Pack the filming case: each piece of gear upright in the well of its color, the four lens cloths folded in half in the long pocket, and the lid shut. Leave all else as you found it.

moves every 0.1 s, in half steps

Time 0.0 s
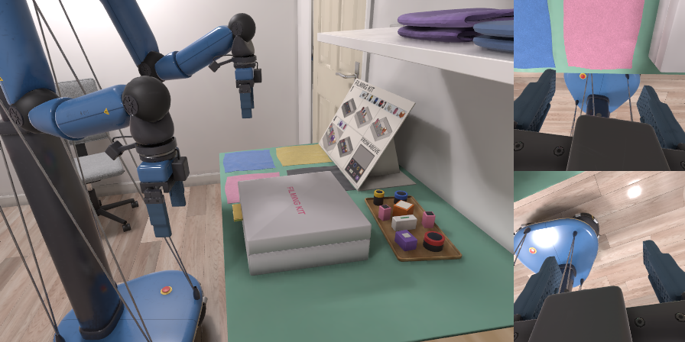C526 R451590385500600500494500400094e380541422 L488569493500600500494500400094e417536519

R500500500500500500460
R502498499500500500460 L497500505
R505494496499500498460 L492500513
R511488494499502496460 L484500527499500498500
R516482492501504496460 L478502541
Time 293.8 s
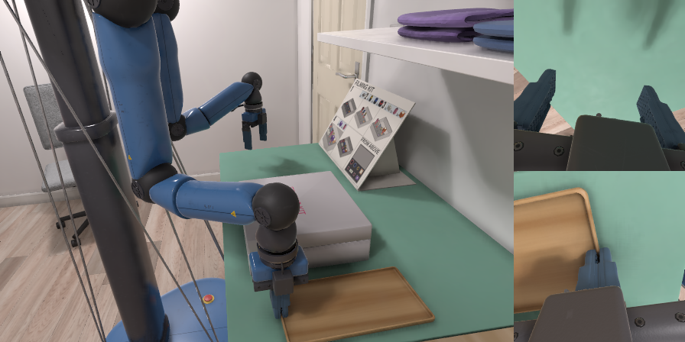C526 R501631362500600500401500485003e438581410 L492616549500600500445500417094e425581511

R534500495500494500500
R538500494500490500500
R542500494500488500500
R545500493500486500500
R547500493500484500500
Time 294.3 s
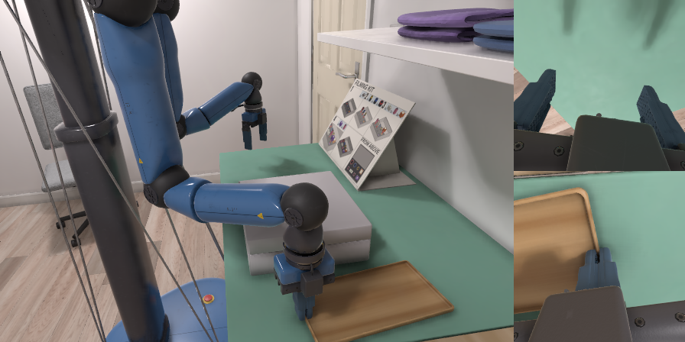C526 R511631360499600500403499476003e446582404 L492616549500600500445500417094e425581511

R551500490500480500500
R553500490500478498500
R555500490500476498500
R557500491500474500500
R557500491500474500500
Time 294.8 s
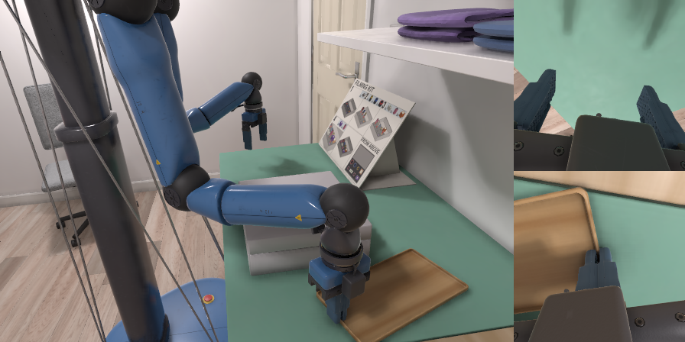C526 R528631357499600500411499454003e458580398 L492616549500600500445500417094e425581511

R556500494500474500500
R556500496500474498500
R556500498500472498500
R557500500500472500500
R557502502500472500500
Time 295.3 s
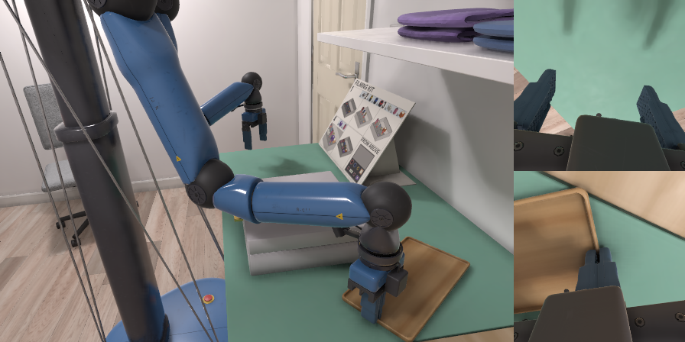C526 R543631357499600499426499433003e470576393 L492616549500600500445500417094e425581511

R555502504502472500500
R554502506502472500500
R554502510500472500500
R555502514500472500500
R555502516500472500500
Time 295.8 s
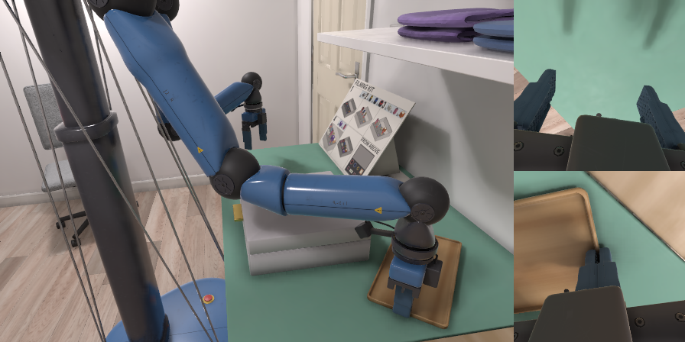C526 R556631359499600499444499417003e483570390 L492616549500600500445500417094e425581511

R553502518502472500500
R552502521502472500500
R550502525502470500500
R549502531500472500500
R548502535500474500500
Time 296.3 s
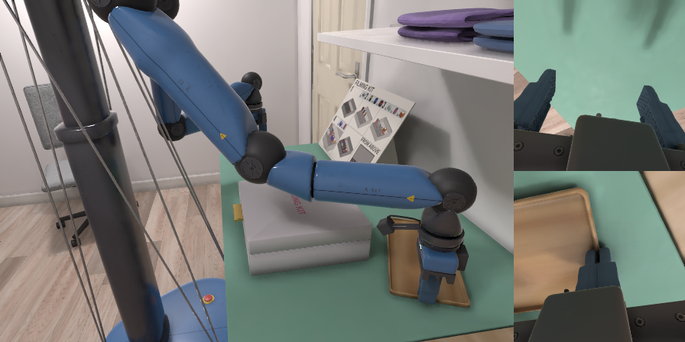C526 R570631365499600499468499405003e495563390 L492616548500600500445500417094e425581511

R544502538502474500500
R538502539502476500500
R531502542500480500500
R525502545500484500500
R521502543500488500500
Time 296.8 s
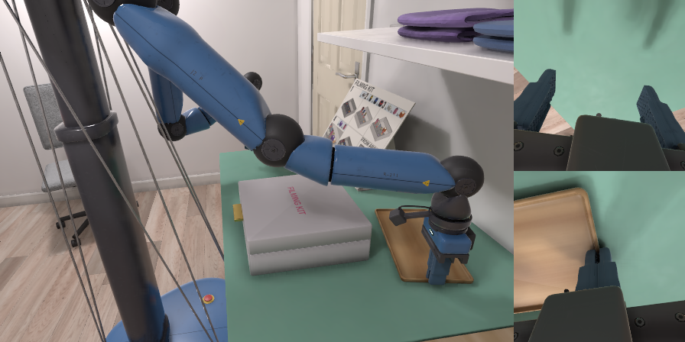C526 R580631376499600499488499401003e504556393 L492616548500600500445500417094e425581511

R514502540502490500500
R512502539502492500500
R511502535500492500500
R509502531500494500500
R506502525500496500500
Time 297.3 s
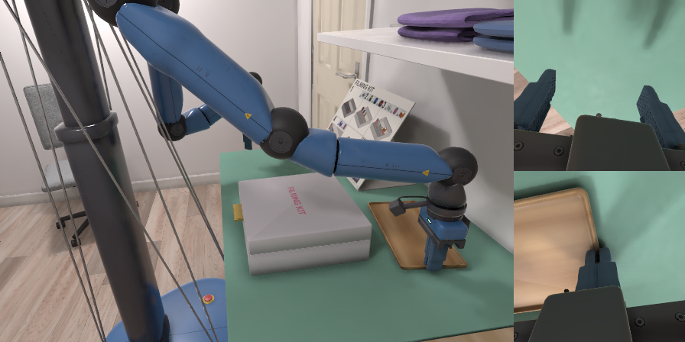C526 R583631386499600499496499400003e507554397 L492616548500600500445500417094e425581511

R503502522
R501504518500498500500
R500504516
R502504514
R502504512502500500500
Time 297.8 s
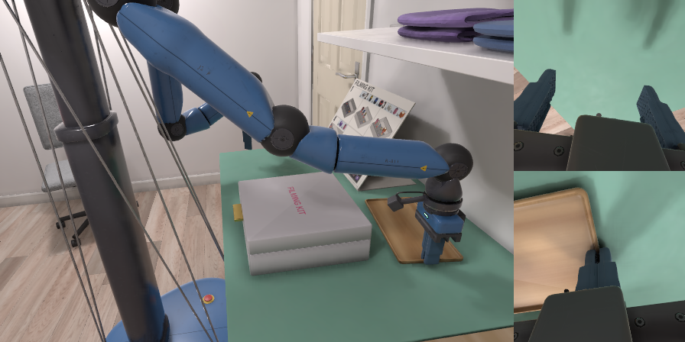C526 R584631391499600499498499400003e507554400 L492616548500600500445500417094e425581511

R501504510
R499504506500500500500
hold
hold
R500500500500500500500
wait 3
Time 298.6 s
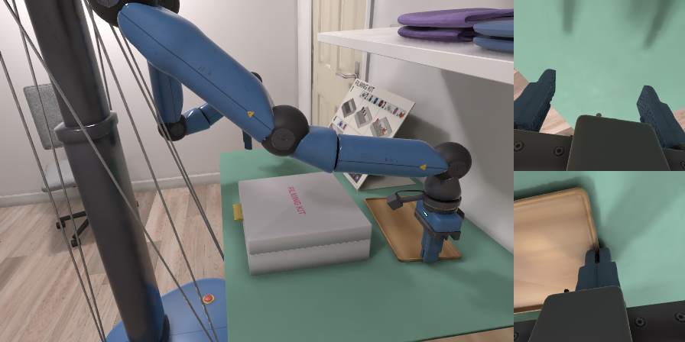C526 R585631392499600499499499400003e507554400 L492616549500600500445500417094e425581511

R500500500
hold
hold
hold
R500500500500500500517
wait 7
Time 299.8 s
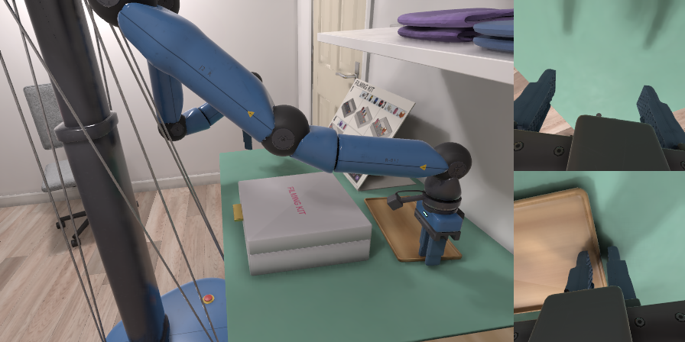C526 R585631392499600499499499400020e507554400 L492616549500600500445500417094e425581511

R500492498
R498484498
R495472497
R493460493502500500500
R481450483501500496500
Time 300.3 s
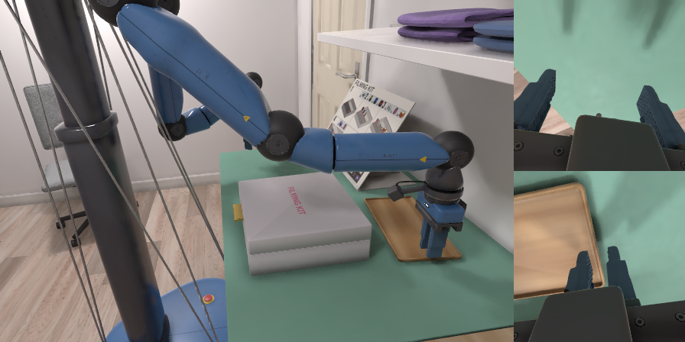C526 R583623391500600500499500400020e505556400 L492616549500600500445500417094e425581511

R463448471499500494500
R448454463499500494500
R439462459501500492540
R432472462501500492540
R424480467501500492540
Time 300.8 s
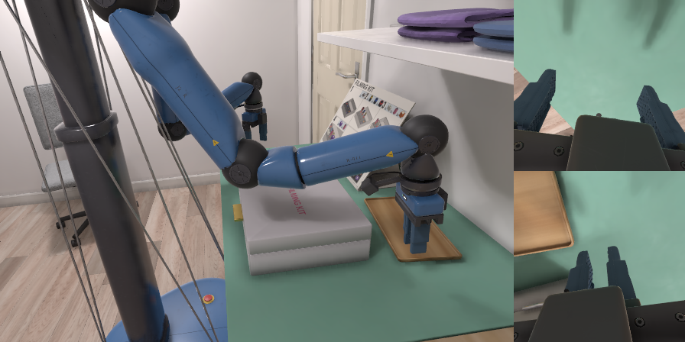C526 R570613382508600500499500400020e488569397 L492616548500600500445500417094e425581511

R421488471499500490540
R420494476499500490540
R420494480501500492540
R426494481501500492537
R439496483499502492500
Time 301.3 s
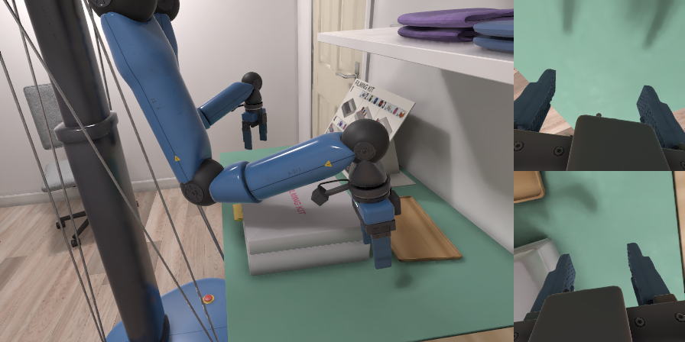C526 R547610375518598500499500400069e466578399 L492616548500600500445500417094e425581511

R452496487499502494500
R466498491
R479500495500500500500
R491500497
R498500498500500500500
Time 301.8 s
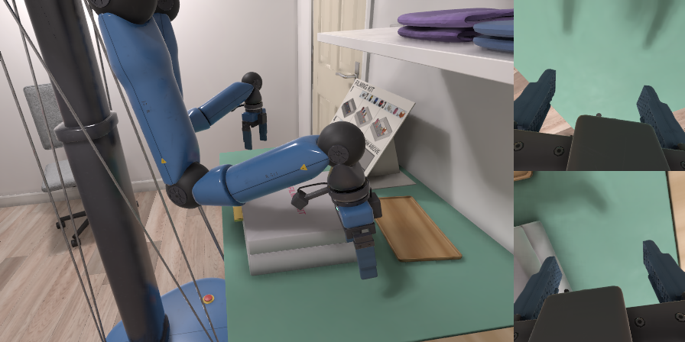C526 R540610373520598499498500400094e458580400 L492616549500600500445500417094e425581511

hold
hold
hold
hold
hold
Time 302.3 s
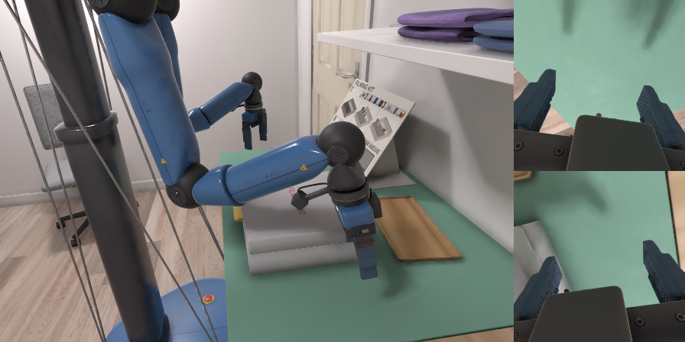C526 R540610373520598499498500400094e458580400 L492616549500600500445500417094e425581511

hold
hold
hold
hold
hold
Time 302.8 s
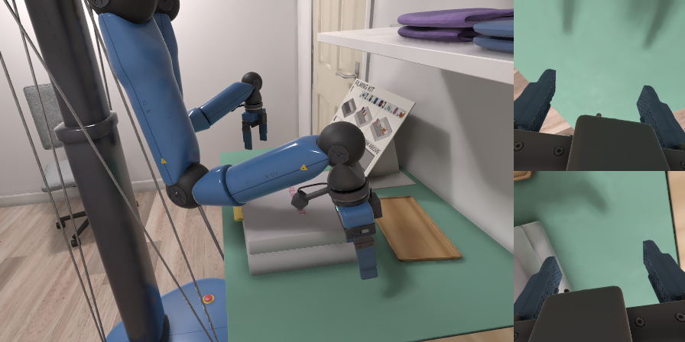C526 R540610373520598499498500400094e458580400 L492616548500600500445500417094e425581511

done
